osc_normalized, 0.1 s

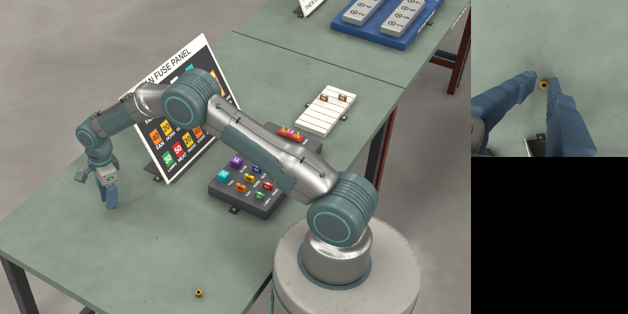R 696 -173 35, 0 0 -100, 72 -69 0, 24. Base. Camera 23 973 1346, 18 -72 -67, -97 -25 0

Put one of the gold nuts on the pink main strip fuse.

[-0.002, 0.002, -0.018, 0.000, 0.000, 0.000, 0.48, 0.000, 0.000, 0.000]
